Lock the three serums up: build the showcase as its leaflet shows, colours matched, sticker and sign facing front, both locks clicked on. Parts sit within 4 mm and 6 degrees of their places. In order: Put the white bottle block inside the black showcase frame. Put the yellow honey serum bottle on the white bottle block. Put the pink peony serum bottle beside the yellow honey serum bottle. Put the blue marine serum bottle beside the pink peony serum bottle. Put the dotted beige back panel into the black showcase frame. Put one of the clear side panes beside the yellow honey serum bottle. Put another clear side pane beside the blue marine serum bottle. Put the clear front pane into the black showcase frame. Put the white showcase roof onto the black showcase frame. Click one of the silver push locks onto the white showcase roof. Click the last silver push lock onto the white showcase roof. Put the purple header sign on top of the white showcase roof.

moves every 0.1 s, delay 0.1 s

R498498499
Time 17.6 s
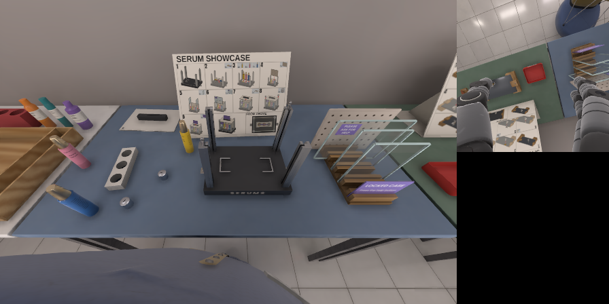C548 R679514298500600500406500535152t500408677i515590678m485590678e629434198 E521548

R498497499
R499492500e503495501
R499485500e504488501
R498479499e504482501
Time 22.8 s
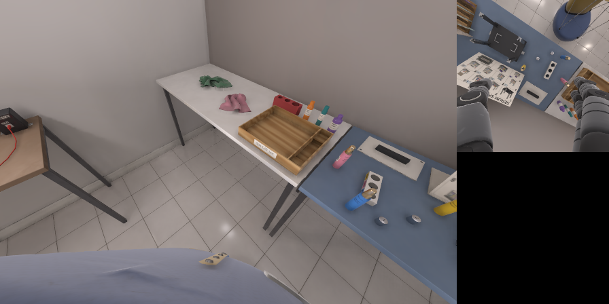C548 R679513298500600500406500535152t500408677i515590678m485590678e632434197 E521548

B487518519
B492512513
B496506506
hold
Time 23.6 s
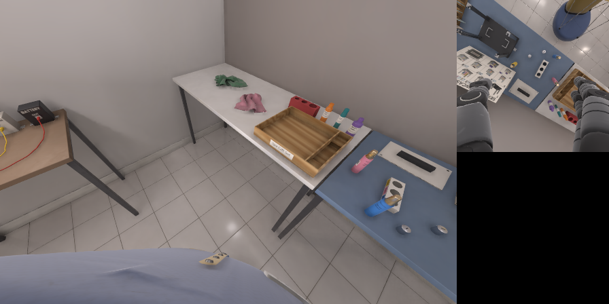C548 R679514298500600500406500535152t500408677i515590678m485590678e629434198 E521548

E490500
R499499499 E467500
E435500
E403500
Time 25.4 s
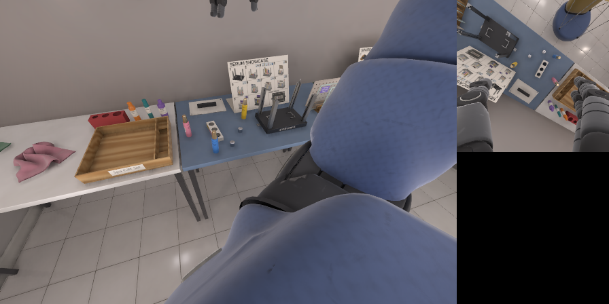C548 R508514422500600500432500427152t500408677i515590678m485590678e582434338 E453548

R494514497500502500500t500511500i500489500m500489500e501504506
R490528497500505500500t500512500i500488500m500488500e503506509
R486539497500506500500t500511499i500489499m500489499e508514520
R483546497500507501500t500508499i500490499m500490499
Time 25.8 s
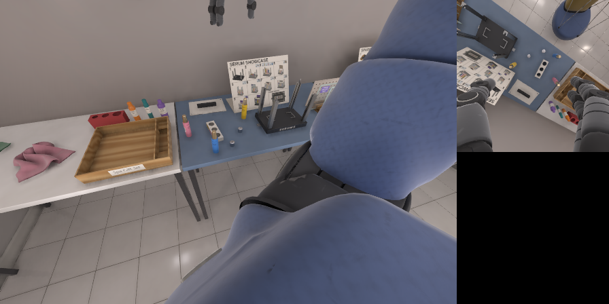C548 R505521422500600500429500430141t500417677i515581679m485581679e582435340 E453548

R482549497500508501500t500506500i500489500m500489500
R482551496500508501500t500506500i500488500m500488500
R482551496501508501500t500506500i500488500m500488500
R481551496501508501500t500507500i500488500m500488500e506533538
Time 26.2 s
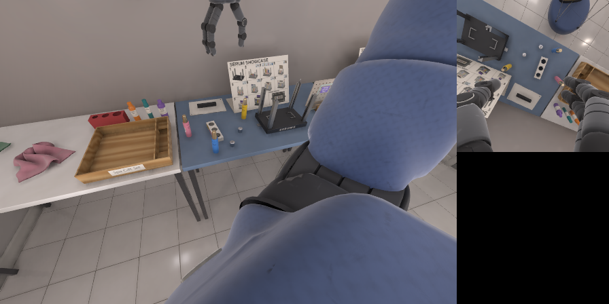C548 R497542421501600499421500438119t500426677i515568678m485568678e585444353 E453548

R482550496500508501500t500508500i500488500m500488500e503534538
R484551497500507501500t500508500i500488500m500488500
R485551497500506501500t500509500i500488500m500488500
R486552496500506501500t500509500i500488500m500488500
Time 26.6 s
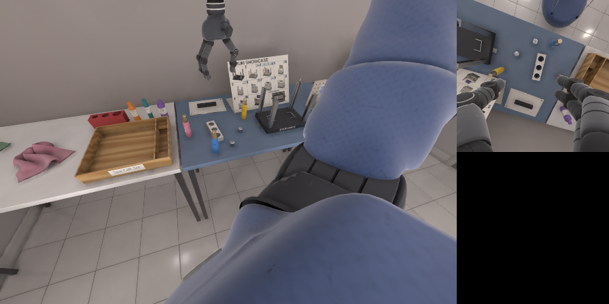C548 R489565421501600499414500448096t500435677i515554678m485554678e584456367 E453548

R487553497501506502500t500510500i500495500m500495500
R489553497501505502500t500510500i500495500m500495500
R491553497500504501500t500510500i500496500m500496500
R493554498500503501500t500511500
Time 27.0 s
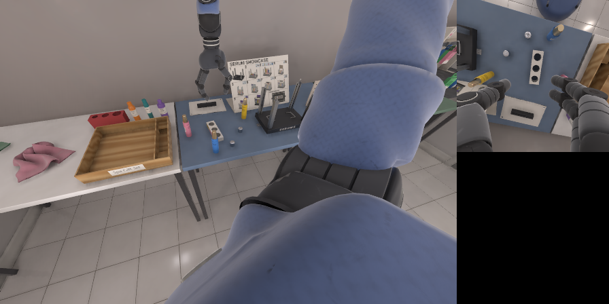C548 R484589420500600499410500456075t500447677i515544678m485544678e580466379 E453548

R494553498501503501500t500505500i500495500m500495500
R495552498i500499500m500499500
R497548498500501501500t500504500i500497500m500497500
R499541498t500503500i500501500m500501500
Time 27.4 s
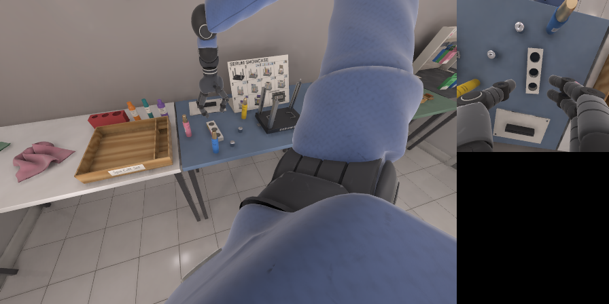C548 R481613420500600499409500460062t500455677i515539678m485539678e573476388 E453548

R500533498
R500522498501500501500
R500513498
R500505498
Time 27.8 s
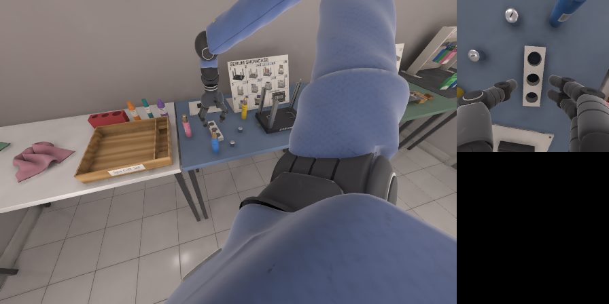C548 R480628420500600499408499460060t500458677i515540678m485540678e570483394 E453548

hold
hold
hold
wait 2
R499497498
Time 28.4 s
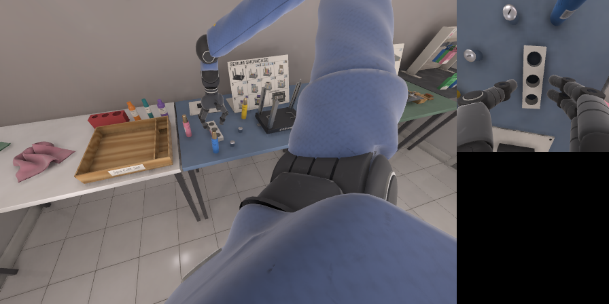C548 R480630420499600499408499460060t500458677i515540678m485540678e570484395 E453548

R499497497
hold
hold
R500498499
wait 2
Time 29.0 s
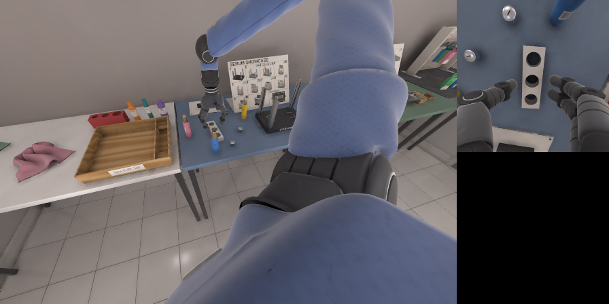C548 R480630419499600499408499460060t500458677i515540678m485540678e570484395 E453548

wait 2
R500504500
R500510501
R500514500
R500516500501501500500
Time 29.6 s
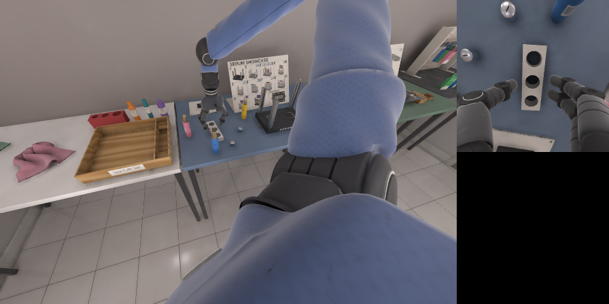C548 R480633420499600499408499460060t500458677i515540678m485540678e569485396 E453548

R501516499
R500513498t500505500i500496500m500496500
R500508498t500512500i500488500m500488500
R500503499t500506499i500495499m500495499
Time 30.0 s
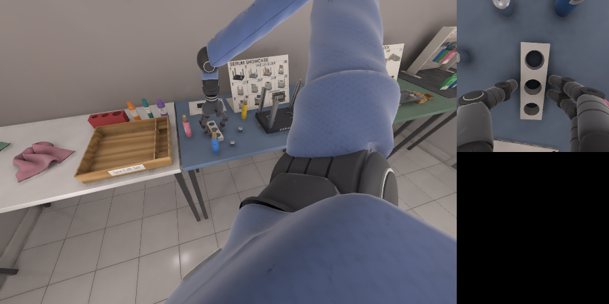C548 R480640420499600500408499461052t500462677i515537678m485537678e566489398 E453548

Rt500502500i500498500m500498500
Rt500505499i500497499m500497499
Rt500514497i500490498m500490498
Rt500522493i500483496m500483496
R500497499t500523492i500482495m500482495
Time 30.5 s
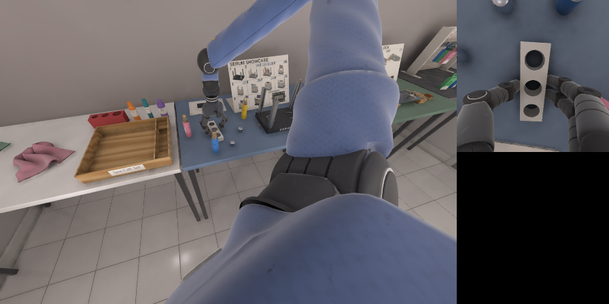C548 R480641420499600500408499461044t500467677i515533678m485533678e566489398 E453548

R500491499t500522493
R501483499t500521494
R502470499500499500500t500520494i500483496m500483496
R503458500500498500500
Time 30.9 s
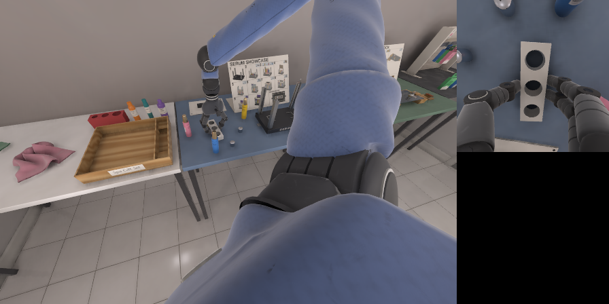C548 R480638420499600500408499461042t500468676i515532678m485533678e568487397 E453548

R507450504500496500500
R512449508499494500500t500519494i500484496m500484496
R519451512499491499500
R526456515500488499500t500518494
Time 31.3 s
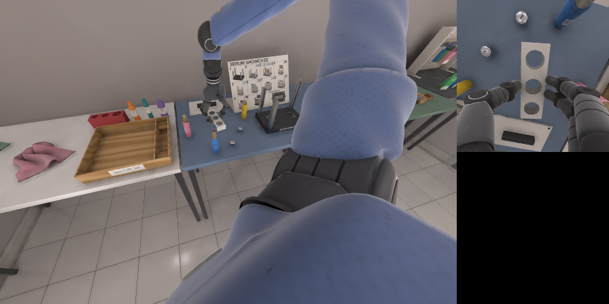C548 R484618423498600500410498456038t500470676i515531678m485531678e576479390 E453548

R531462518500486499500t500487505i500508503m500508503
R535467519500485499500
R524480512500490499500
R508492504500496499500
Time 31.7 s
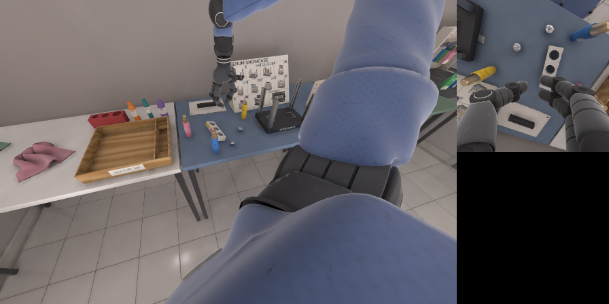C548 R497602430498600499421498439026t500475675i515524677m485524677e588473381 E453548

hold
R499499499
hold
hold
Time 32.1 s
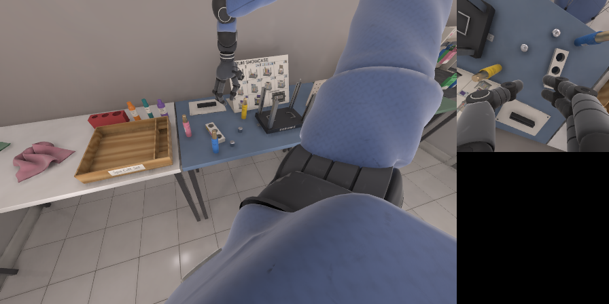C548 R499600432499600499423499436035t500470677i515528678m485528678e588472380 E453548

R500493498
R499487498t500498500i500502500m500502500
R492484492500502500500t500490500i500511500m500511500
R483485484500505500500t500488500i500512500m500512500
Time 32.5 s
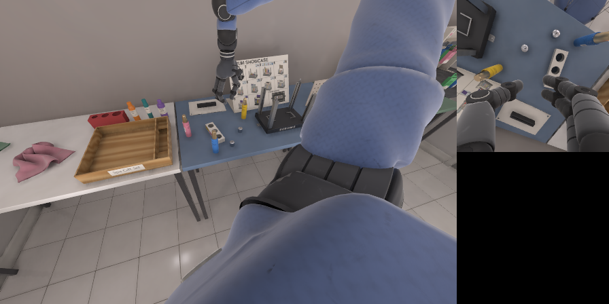C548 R498598431499600499423499436036t500470677i515528678m485528678e588471379 E453548

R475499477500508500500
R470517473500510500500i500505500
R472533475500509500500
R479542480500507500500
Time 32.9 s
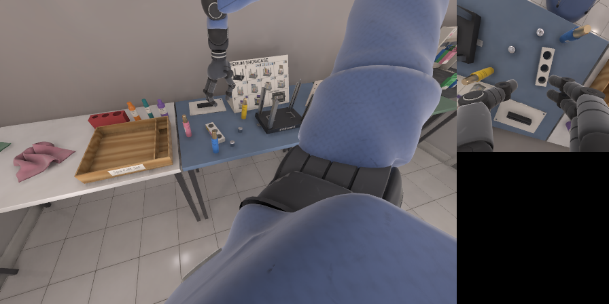C548 R489598423499600500417499445059t500458677i515540678m485540678e582470381 E453548

R487546487500505501500
R492545492
R497540494500501501500
R499532496
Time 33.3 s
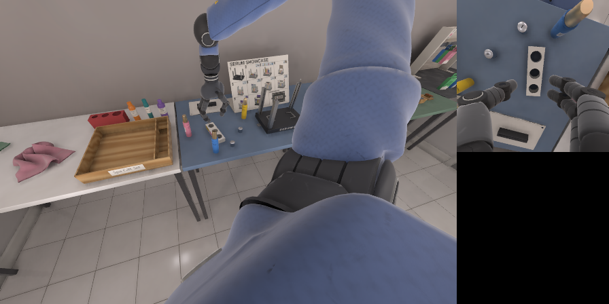C548 R482618417500600499413500451060t500458677i515540678m485540678e574477390 E453548

R499522498
R500514498
R501507498
hold
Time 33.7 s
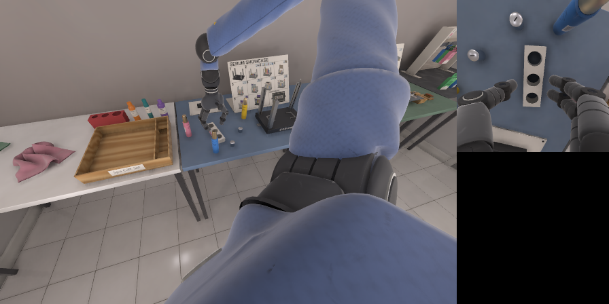C548 R481629416500600499412500452060t500458677i515540678m485540678e570483394 E453548

R500499499
hold
hold
hold
hold
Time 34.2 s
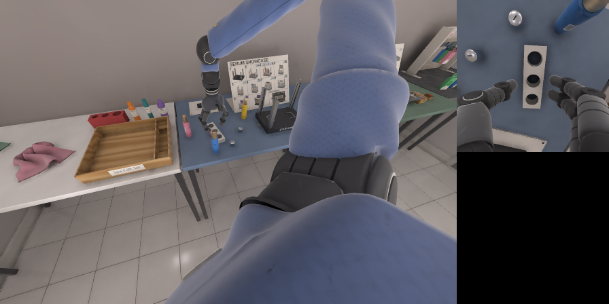C548 R481630417499600499412499452060t500458677i515540678m485540678e571483394 E453548

R501498499
hold
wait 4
R499503499
R498509499
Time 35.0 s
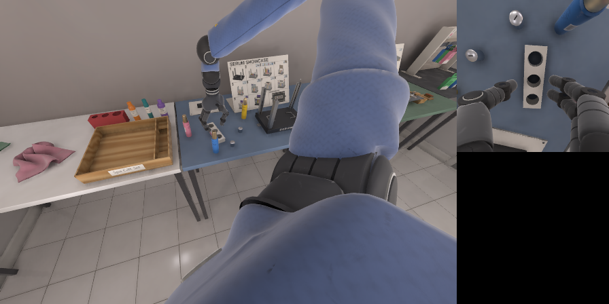C548 R482630417499600499412499452060t500458677i515540678m485540678e571483394 E453548

R498514499
R499516499
R500515498
R500513498t500504500i500496500m500496500
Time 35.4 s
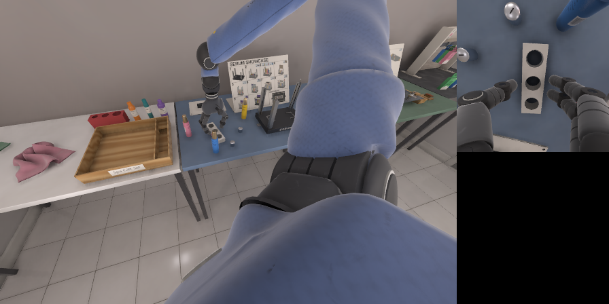C548 R481636417500600499412499452060t500458677i515540678m485540678e568486396 E453548

R500508498t500512500i500488500m500488500
R500504499t500506499i500496500m500496500
R500500499t500502500i500498500m500498500
Rt500504499i500498500m500498500
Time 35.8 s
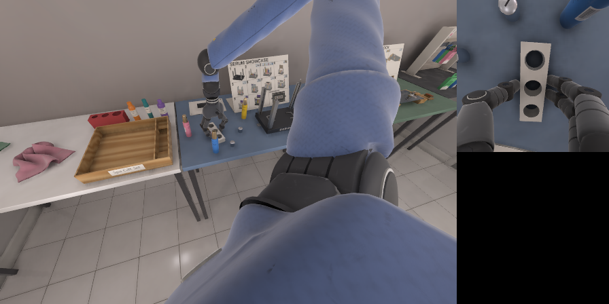C548 R481641417500600499412499452046t500465677i515533678m485533678e567488398 E453548

Rt500513497i500490498m500490498
Rt500521494i500484496m500484496
R500497498t500523492i500482495m500482495
R500491498t500522493
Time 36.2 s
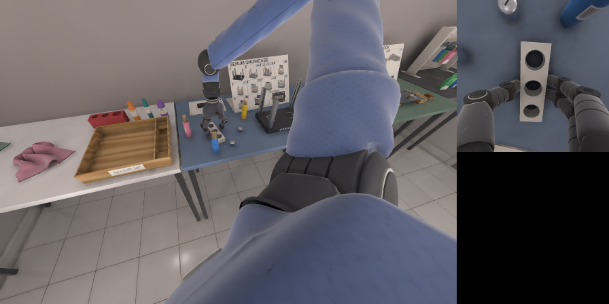C548 R481641417499600499412499452042t500468676i515533678m485533678e567488398 E453548

R500483499
R502470500t500520494
R504458502500499500500
R509451505500496500500
